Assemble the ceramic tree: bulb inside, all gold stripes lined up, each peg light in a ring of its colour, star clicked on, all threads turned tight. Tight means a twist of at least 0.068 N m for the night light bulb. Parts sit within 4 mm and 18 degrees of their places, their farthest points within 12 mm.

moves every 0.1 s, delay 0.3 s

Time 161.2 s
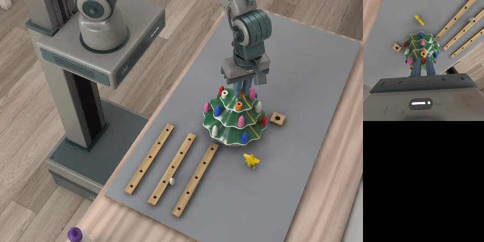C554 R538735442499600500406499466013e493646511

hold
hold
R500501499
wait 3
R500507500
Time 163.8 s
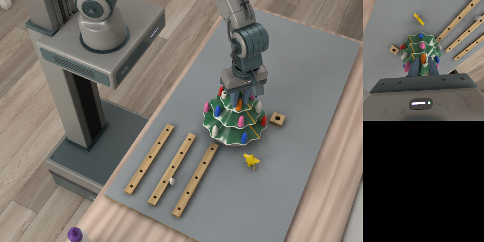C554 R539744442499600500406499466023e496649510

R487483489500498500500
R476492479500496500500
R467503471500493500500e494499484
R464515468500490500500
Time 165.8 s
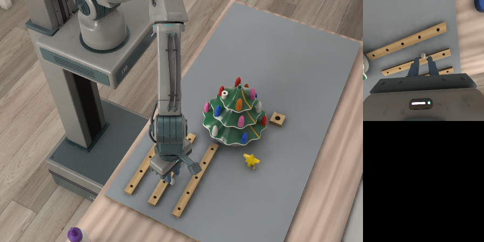C554 R493774402500600501433501426023e487662471

hold
R500509500
R499518501
R500519501
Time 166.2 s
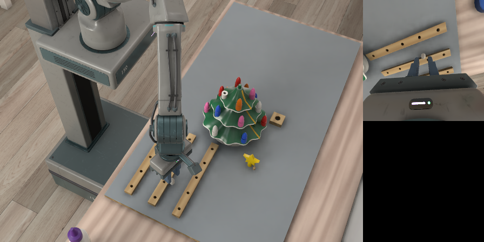C554 R493774402500600501433500426023e487662471

R500514500
R500507500
hold
hold
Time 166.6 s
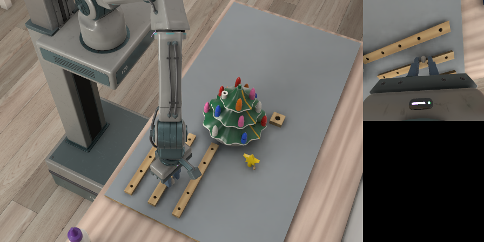C554 R493781402500600501433500426023e488665468

R500500500500499500486
hold
hold
hold
hold
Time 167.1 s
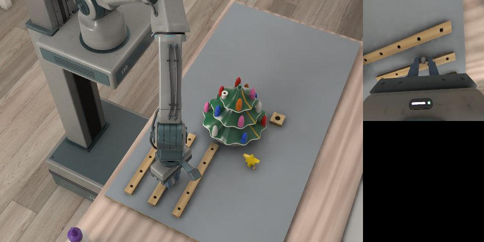C554 R493782402500600501434500425015e488665468

hold
R500494500
R500487501
R505478508
R511472516500499500500
R518469524500497501500
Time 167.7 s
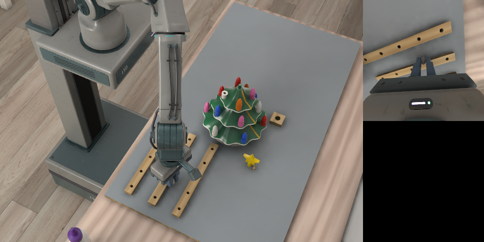C554 R493781402500600501434500425012e488665468

R522469531500495501500
R525470534500494500500
R526471535500493500500e499480534
R525471534501492500500e498482534
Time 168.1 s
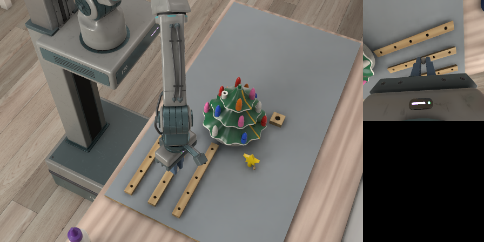C554 R497770408500600500435500424012e488657477

R526471535501491500500
R525471534500491500500
R525471535500491500500
R525471535501492500500
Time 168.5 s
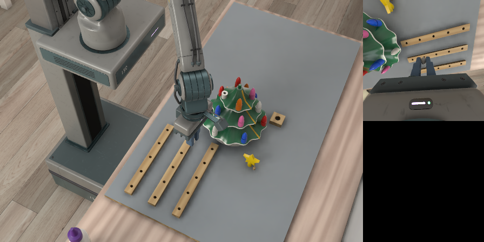C554 R508757423499600500444500417012e487648492

R525471534501492500500
R525473532500494500500
R523477530500495500500
R516486523
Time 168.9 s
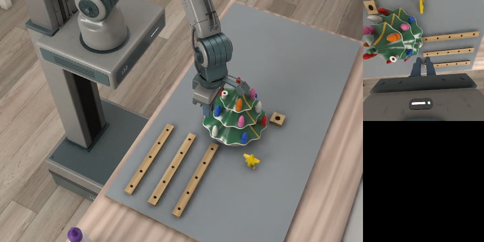C554 R520743440499600500456500410012e481639506

R510494513
R504499505
R502500502500499500500
hold
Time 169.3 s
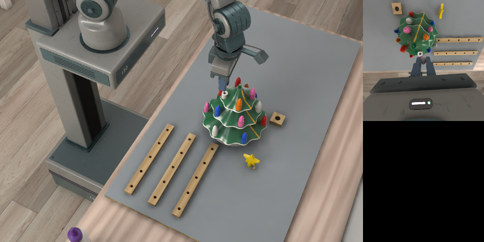C554 R528735451499600500462500408012e478637511

hold
R500508499
R499515498
R500518499
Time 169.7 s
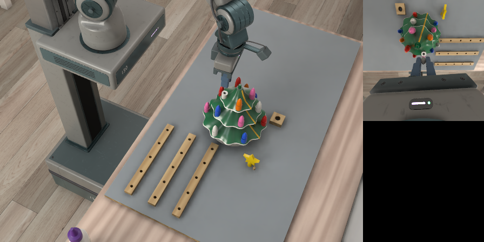C554 R529735452499600500463500407012e478637512

R500516500
R500513500
R500509500
R500505500
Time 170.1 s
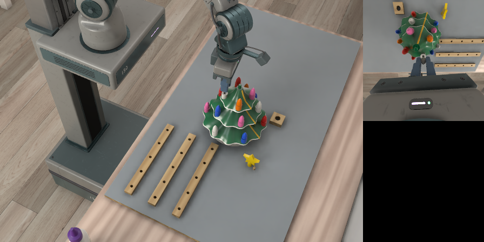C554 R529740452499600500463500407012e481638511

hold
hold
R500500500500500500510
hold
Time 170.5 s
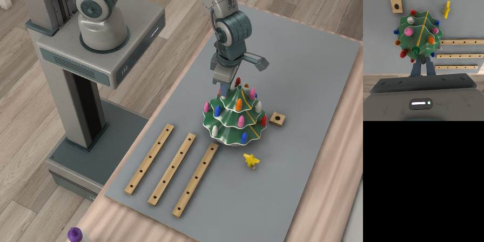C554 R529744452499600500463500407012e482639510

hold
hold
hold
hold
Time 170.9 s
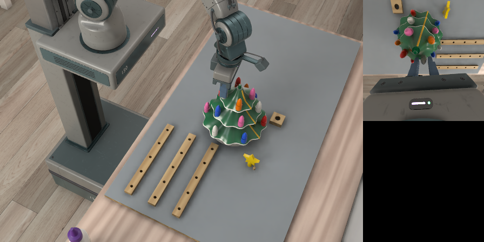C554 R529744452499600500463500407022e482639510

R499498500
R499492500
R500486499
R500481495
R499480488e499499500
R499489474500501500500
R502502462500502500500
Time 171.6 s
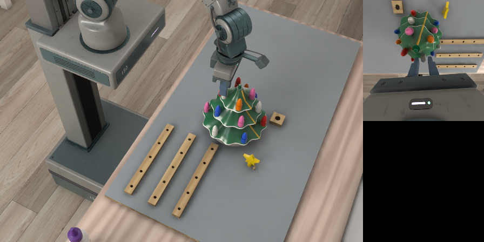C554 R529741452499600500463500407022e481638511

R507516457500502500500
R512525460500502500500
R517531466500502500500
R522536472500502500500
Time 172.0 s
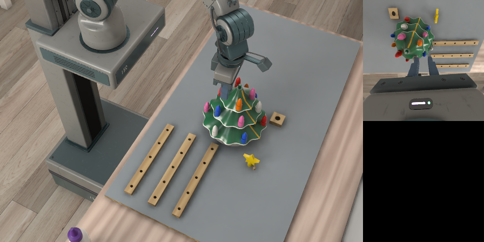C554 R529736442499600500461500408022e484641507

R525538476500502500500
R526539479499502499500
R525537483
R522534487
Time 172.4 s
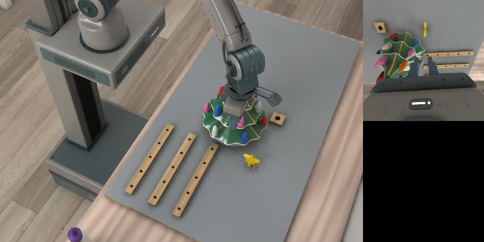C554 R536749426499600501458500409022e496653494

R515526492500501500500
R508517496
R503507499
R501502500
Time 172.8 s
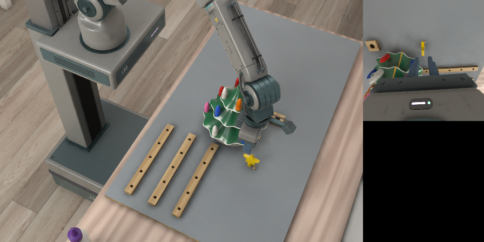C554 R547765419499600500457500410022e504668485

hold
hold
R499505500500502500500
R499511501500504500500
R500519501500504500500
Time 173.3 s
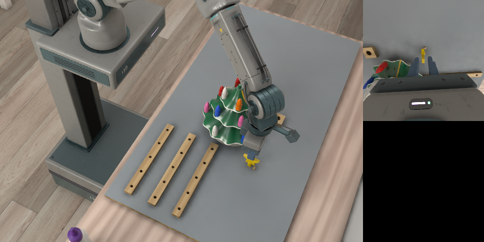C554 R549770418499600501456500410022e506672483

R500523501500503500500e507512500
R499519500
R500512500
hold
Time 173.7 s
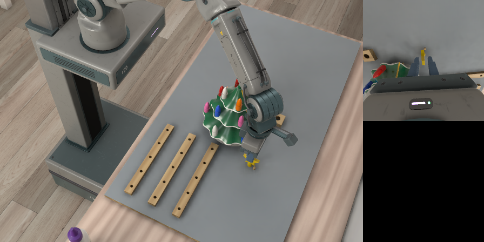C554 R549776418499600501452500412022e508676483

hold
R500500500500500499478
R500500500
hold
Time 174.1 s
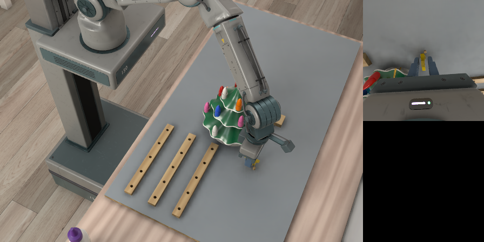C554 R549780418499600501451500413022e509677482

hold
hold
hold
R500493500
R500485501
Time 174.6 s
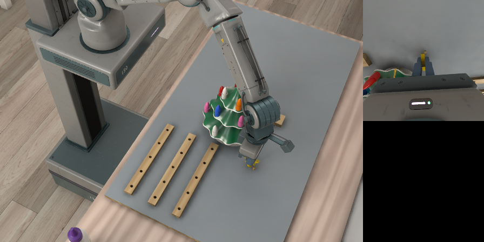C554 R549780418500600501451500413008e509677482

R500474502500498500500
R501465504500495501500
R501455508500489501500
R501449512500482500500
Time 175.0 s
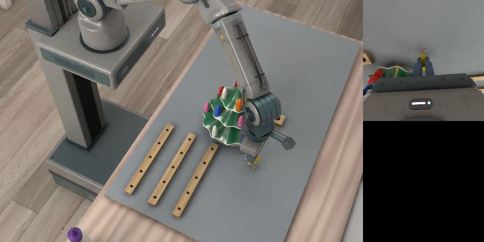C554 R549776418500600501451500413008e508675483

R500448515500474500500
R498449518500468500500e482471515
R496452522500463500500
R493454526500460500500
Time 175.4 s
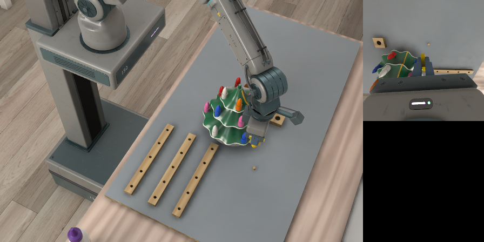C554 R549756422500600500471500404008e503665487

R489459531501459501500
R487465536501461501500
R484475540500467500500
R483484540500474500500
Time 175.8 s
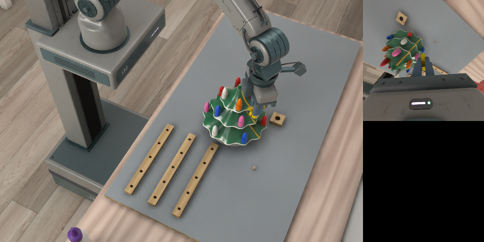C554 R547736432500600500527500404008e493652494

R486495530500484500500
R492503517501493500500
R497505507501498501500
hold
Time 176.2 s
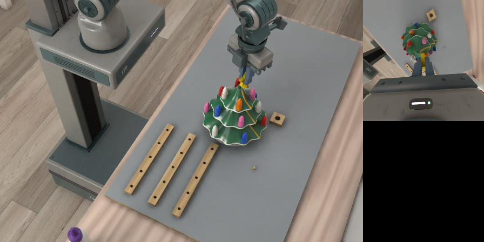C554 R540726449500600500566500425008e480640503

hold
hold
R500505500
R500510500
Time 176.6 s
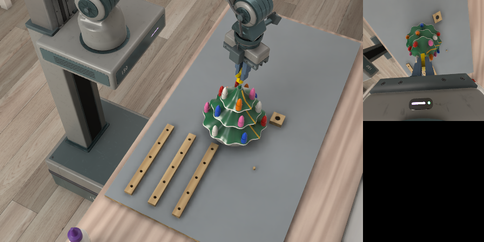C554 R539727452499600501569501428008e477638505

R500511500
R500509499
R500508500
R500509500
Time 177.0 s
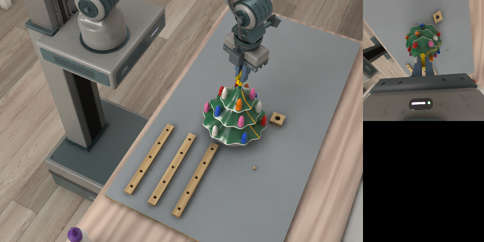C554 R539730452499600501569501428008e478638505

R500505500
hold
hold
R500505500
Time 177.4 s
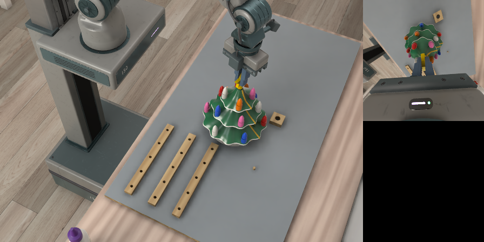C554 R539733452499600501569501428008e479639505

R500508500
R500512500
R500516500
R500518500
R500521500
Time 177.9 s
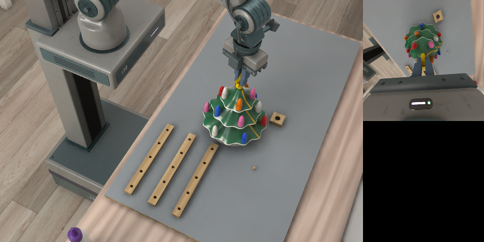C554 R539733452500600500569501427008e479639504

R500522500
hold
hold
R500514500
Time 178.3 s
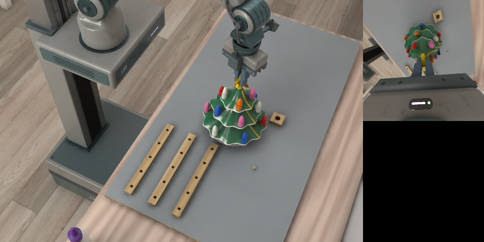C554 R539734452500600500569500428008e479639504

R500508500
R500502500
R500498500
R500497500
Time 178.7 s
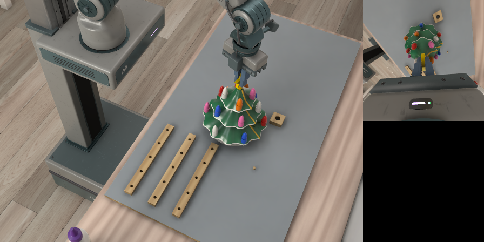C554 R539734452500600501569501428008e479639504

hold
hold
hold
R500500500
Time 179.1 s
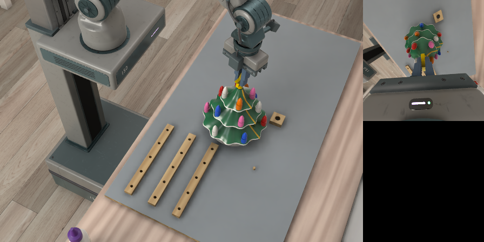C554 R539733452499600501569501428008e479639504

R500502500
hold
hold
hold
R499500499500500500522
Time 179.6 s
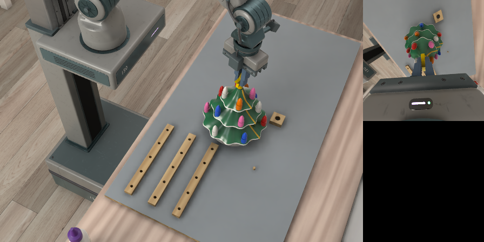C554 R539734452499600501569501427008e479639504

hold
R500500500
hold
hold
R500499500
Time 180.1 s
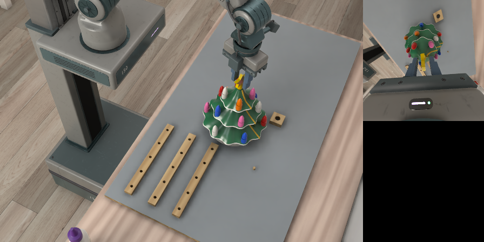C554 R539734451499600501569501427030e479639504

R500494500
R500486500e497497505
R498476501e494494507
R497467503e489492508
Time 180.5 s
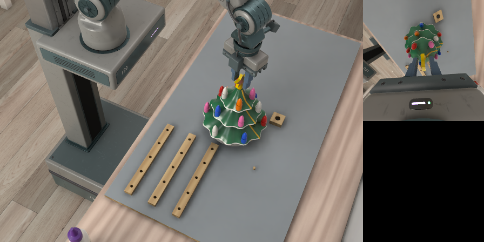C554 R539733452499600501569501428030e479639504

R490464507
R480467513
R478474515
R483482512500500500500
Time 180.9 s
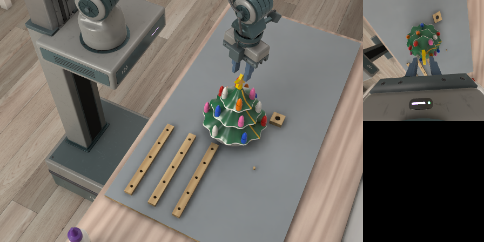C554 R538724452499600501569501427030e476637507

R491490506
R497496502
hold
hold
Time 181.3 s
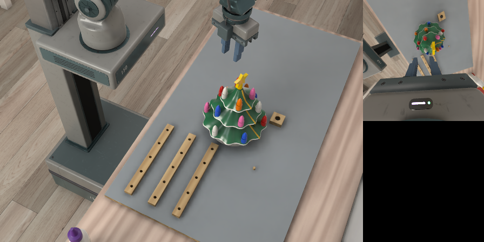C554 R530712457500600501569501428030e466631512

hold
hold
hold
hold
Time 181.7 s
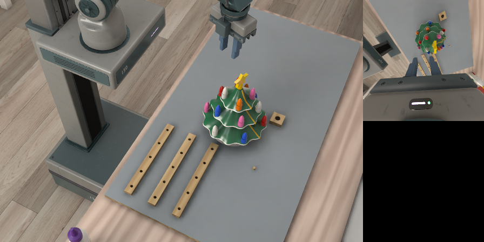C554 R530711458499600501569501428030e464631512

hold
hold
hold
hold
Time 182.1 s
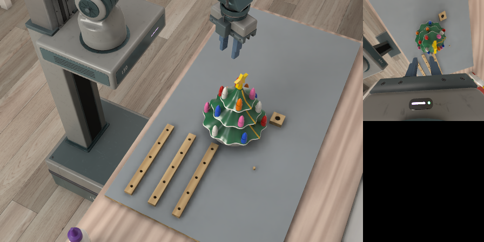C554 R530711458499600501569501428030e464631512

hold
hold
hold
hold
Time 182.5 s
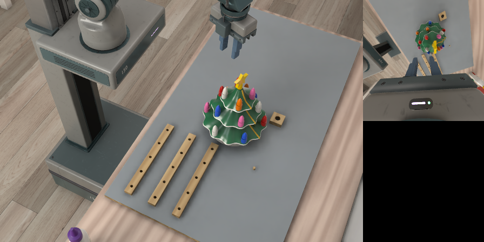C554 R530711458499600501569501428030e464631512

done
